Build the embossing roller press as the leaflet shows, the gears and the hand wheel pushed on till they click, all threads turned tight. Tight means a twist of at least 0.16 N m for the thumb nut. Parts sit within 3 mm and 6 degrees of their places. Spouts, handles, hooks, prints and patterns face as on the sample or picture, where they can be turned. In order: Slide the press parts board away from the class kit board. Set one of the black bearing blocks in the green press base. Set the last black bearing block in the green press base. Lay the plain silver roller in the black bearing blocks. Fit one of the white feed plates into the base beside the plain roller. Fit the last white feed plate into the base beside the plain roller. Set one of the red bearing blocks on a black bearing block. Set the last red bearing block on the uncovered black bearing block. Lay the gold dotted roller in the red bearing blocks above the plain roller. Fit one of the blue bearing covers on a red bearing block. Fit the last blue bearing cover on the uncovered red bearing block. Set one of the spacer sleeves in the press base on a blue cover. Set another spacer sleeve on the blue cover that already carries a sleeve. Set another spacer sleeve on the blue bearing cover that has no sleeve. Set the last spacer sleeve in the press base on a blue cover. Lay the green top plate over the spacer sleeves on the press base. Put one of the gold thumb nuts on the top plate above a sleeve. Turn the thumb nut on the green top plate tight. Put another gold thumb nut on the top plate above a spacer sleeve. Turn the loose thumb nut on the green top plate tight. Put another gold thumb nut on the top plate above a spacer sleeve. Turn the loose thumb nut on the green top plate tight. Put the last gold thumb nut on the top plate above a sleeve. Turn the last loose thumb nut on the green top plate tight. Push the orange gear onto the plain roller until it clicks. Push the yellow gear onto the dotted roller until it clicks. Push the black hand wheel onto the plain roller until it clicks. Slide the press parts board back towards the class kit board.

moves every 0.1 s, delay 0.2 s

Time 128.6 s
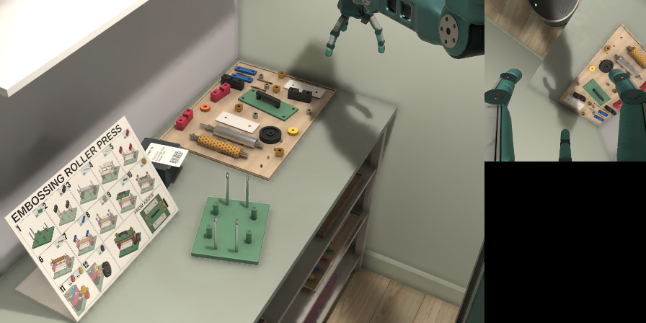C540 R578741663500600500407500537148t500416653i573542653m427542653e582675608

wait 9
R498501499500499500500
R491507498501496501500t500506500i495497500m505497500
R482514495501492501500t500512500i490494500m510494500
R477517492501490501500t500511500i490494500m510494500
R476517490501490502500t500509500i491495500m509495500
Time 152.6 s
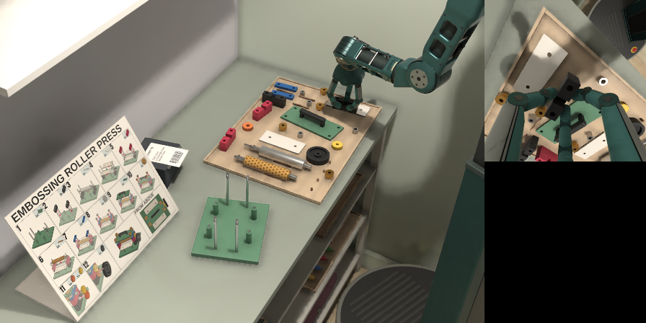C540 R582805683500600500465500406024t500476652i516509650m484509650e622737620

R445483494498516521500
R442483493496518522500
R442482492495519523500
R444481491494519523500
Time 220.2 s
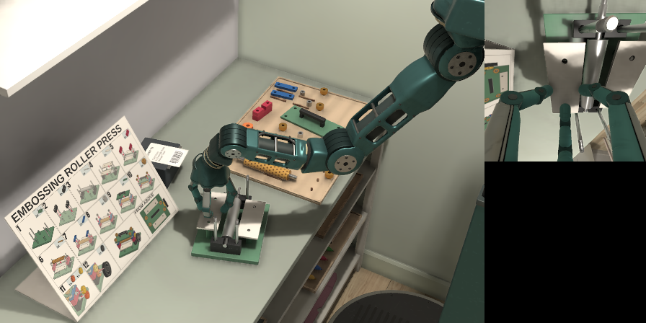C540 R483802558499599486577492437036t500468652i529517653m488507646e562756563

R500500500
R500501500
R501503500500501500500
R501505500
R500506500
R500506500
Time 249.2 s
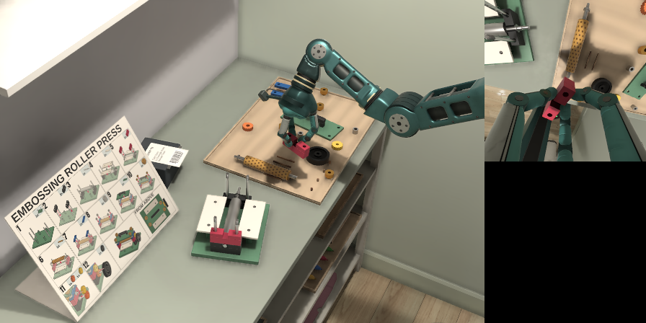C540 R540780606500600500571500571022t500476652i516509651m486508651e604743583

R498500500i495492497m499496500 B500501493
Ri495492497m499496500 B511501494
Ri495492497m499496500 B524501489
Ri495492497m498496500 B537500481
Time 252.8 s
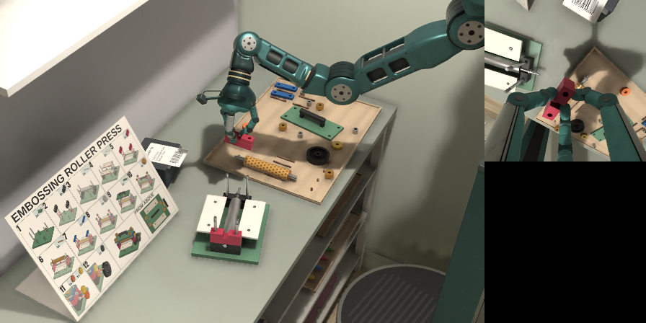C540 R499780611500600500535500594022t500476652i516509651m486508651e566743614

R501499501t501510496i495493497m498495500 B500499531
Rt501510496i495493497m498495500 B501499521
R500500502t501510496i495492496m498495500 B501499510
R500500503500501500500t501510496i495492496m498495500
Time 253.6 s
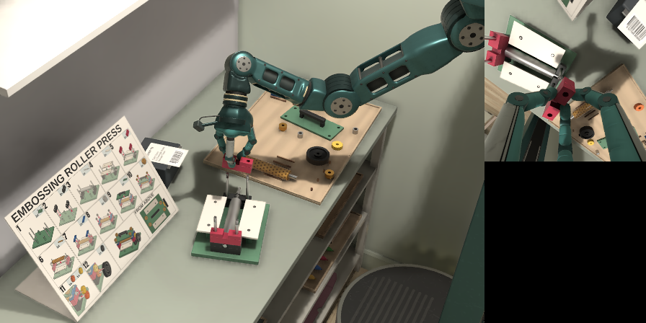C540 R498780586500600500519500598022t500476652i516509651m486508650e564743602

Rt501510496i495492496m498495499
Rt501510496i495492496m498495499
Rt501510496i495492496m498495499
Rt501510496i495493497m498495500
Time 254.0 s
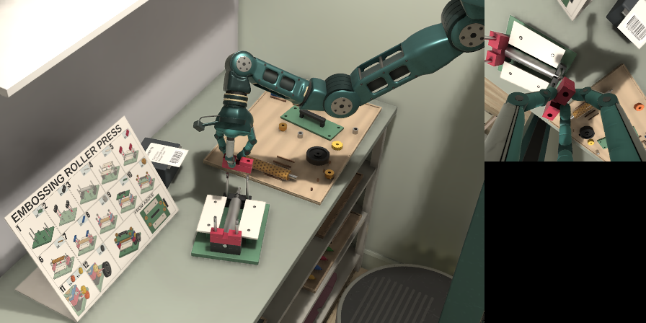C540 R498780586500600500519500598022t500476652i516509651m486508650e564743602

Rt501510496i495493497m498495500
R500500499500499499500t501510496i495493497m498495500 B500500500
R499500496499498496500t501510496i495492497m498495500
R498501493499497494500t501510496i495492497m498495500
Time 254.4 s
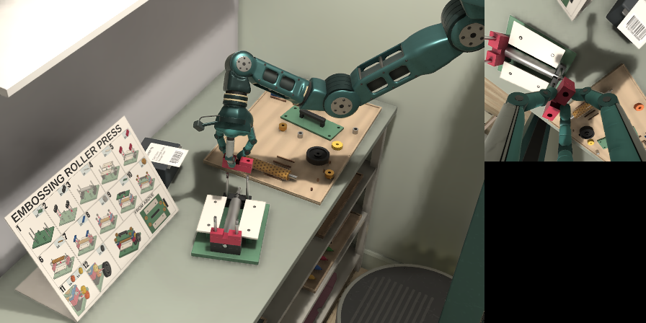C540 R498780586500600500519500598022t500476652i516509651m486508650e564743602

R498504492499496495500t501510496i495492496m498495499
R499505493499497496500t501510496i495492496m498495499
Rt501510496i495492496m498495499
Rt501510496i495493497m498495500
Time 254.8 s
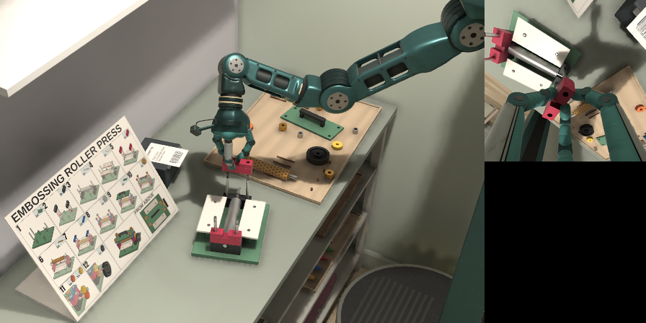C540 R497781584507600499515500599022t500476652i516509651m486508650e561738601

Rt501510496i495493497m498495500
Rt501510496i495493497m498495500
R500501501t501510496i495492496m498495500
R500503501t501510496i495492496m498495500
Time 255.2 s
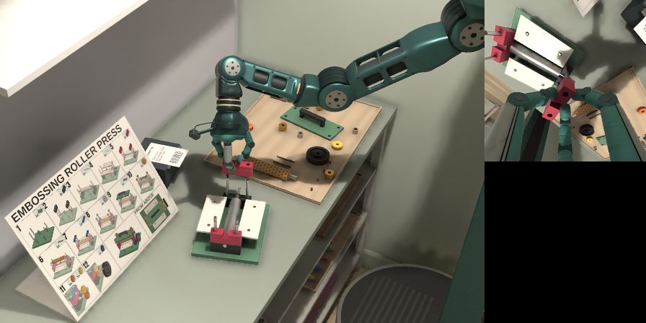C540 R497782583508600499514500599022t500476652i516509651m486508650e560737600

R500505501t501510496i495492497m498495500
R500505500t501510496i495493497m498495500
R500505500t501510496i495493497m498495500
R500505500t501510496i495492496m498495499
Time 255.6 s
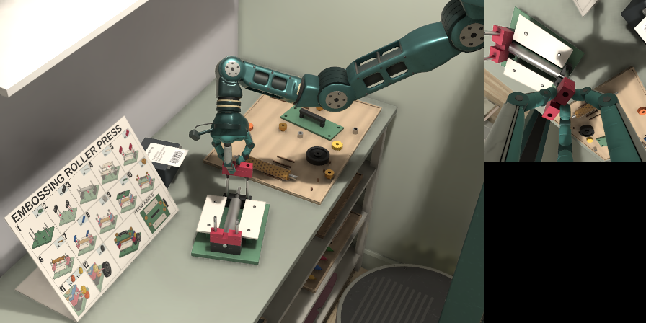C540 R497783583508600499514500599022t500476652i516509651m486508650e560737601

Rt501510496i495492496m498495499
Rt501510496i495492496m498495499
Rt501510496i495493497m498495500
Rt501510496i495493497m498495500
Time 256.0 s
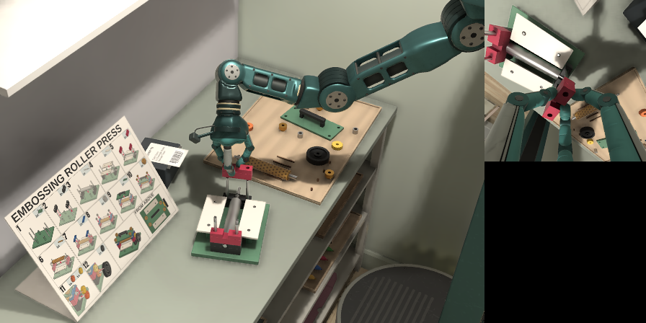C540 R497785583508600499514500599022t500476652i516509651m486508650e560738601

R500505500t501510496i495493497m498495500
R500517500t501510496i495492497m498495500
R500528500t501510496i495492497m498495500
R501534500t501510496i495493497m499495500
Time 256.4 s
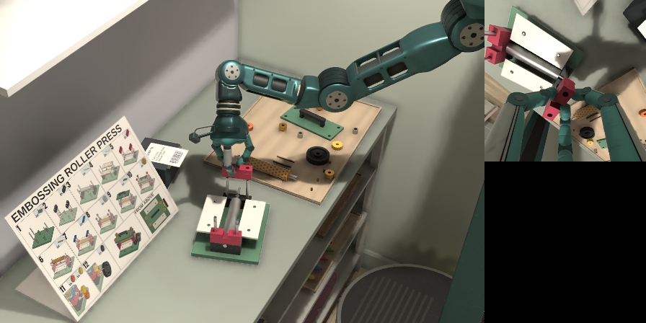C540 R497785583508600499514500599022t500476652i516509651m486508650e560738600

R502539500t500510497m506496497
R500532500
R500520500t500506498i497498499m503498498
R501508500t500501500i499500500m499500500
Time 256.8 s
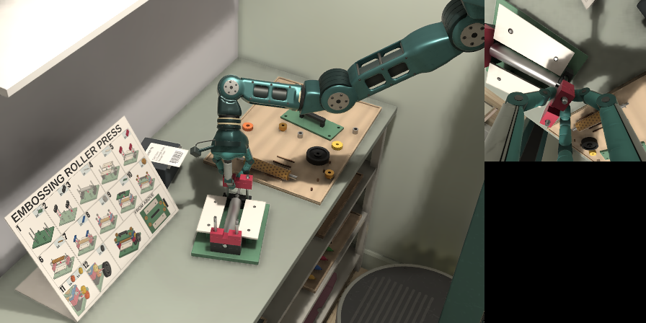C540 R497796583508600499514500599022t500475652i514508650m486508651e561739601

Rt500499499i501500500m499501500
R500500500t500499499i502501499m498501500
Rt500499499i502501499m498501500
Rt500498500i502501500m497502500
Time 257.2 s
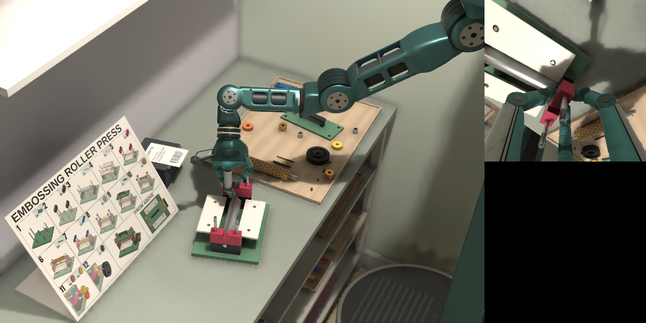C540 R497803583508600499514500599024t500474653i514508650m485509651e561739601

Ri502501500
Rt500499500
Rt500502500
Rt500502500i503502501m497502501
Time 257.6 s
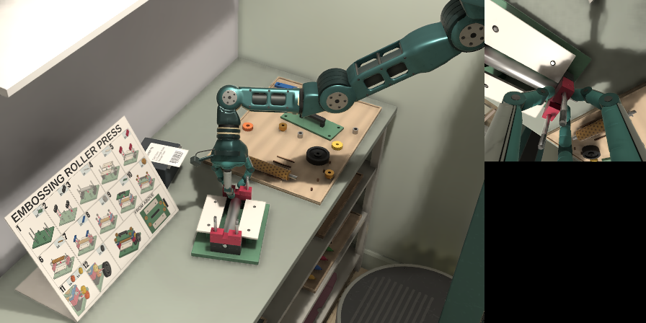C540 R497803583508600499514500599029t500472652i517510650m482510651e561738601

Ri504502502m496502501
Ri504502502
hold
R500493500
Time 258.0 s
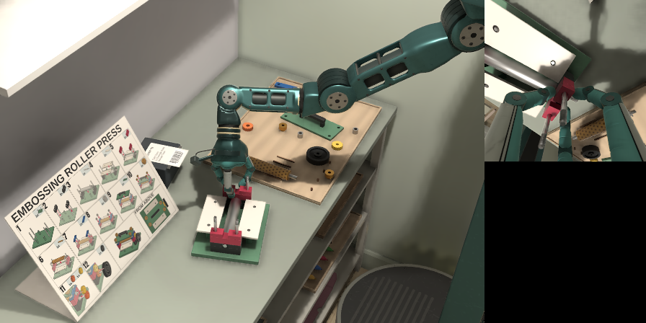C540 R497803583508600499514500599033t500473652i520511651m479512651e561738601

R500481500
R500469500
R500463500i501501501m499501501
R500461501t500495500i506503501m495503501
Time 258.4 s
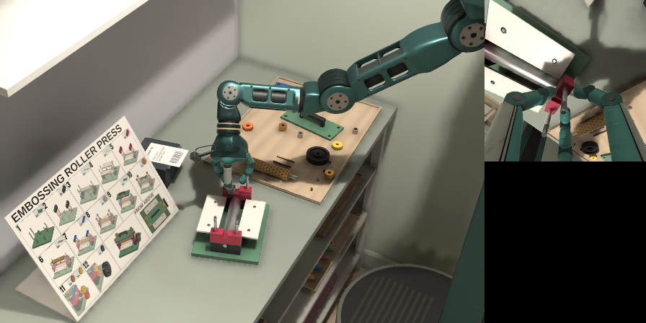C540 R497798583508600499514500599034t500473652i521512652m478513652e561739601

R501460503500500500500t500490500i510506501m490506501
R504471512500503501500
R511495529501507501500t500494500
R519517542501510501500i503502500
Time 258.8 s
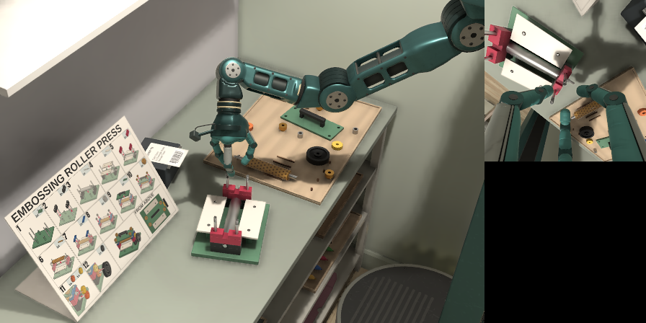C540 R497782584507600499514500599049t500467653i528516653m472516653e560738601

R524527547500511502500
R527530544500511503500
R530531541501511502500
R530529536502511502500
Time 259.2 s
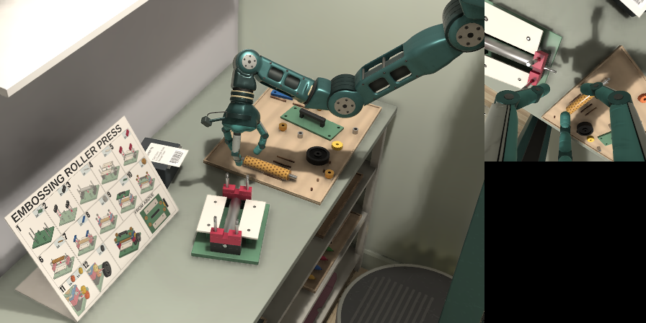C540 R505789601504600498528501596057t500463653i532519653m468518653e568748608

R528524529502510502500
R526520523501508501500
R522515518501506501500
R515510512501504501500
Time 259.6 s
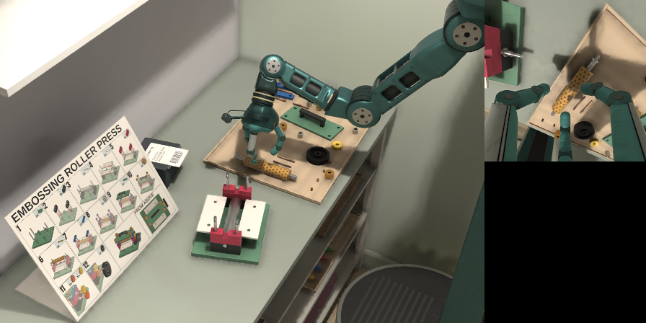C540 R515799614501600499541500591058t500463653i532519653m468518653e583760613

R507505506
hold
hold
hold
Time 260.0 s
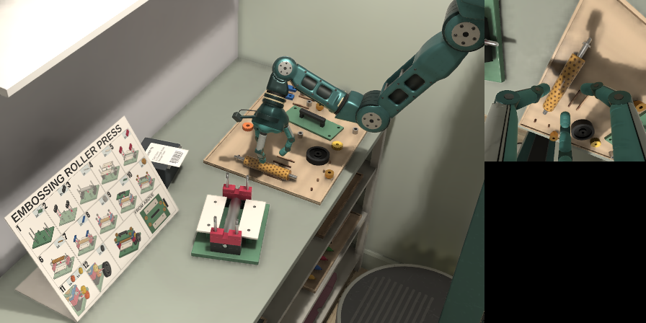C540 R522803620499600500547500588058t500463653i532519653m468518653e590764614

R501514499
R501527499
R501531499
R500526500
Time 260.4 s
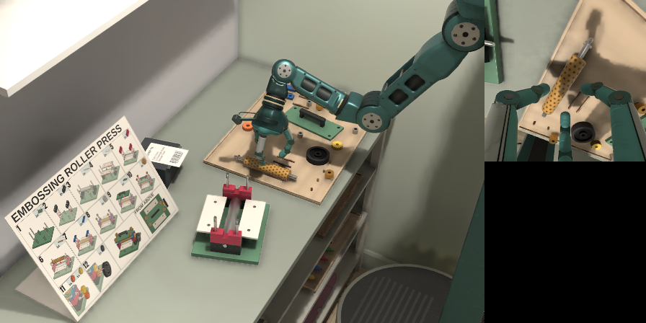C540 R522805620500600500547500588058t500463653i532519653m468518653e590764614

R500516500
hold
R500500500
Rt500503500i497498500m503498500
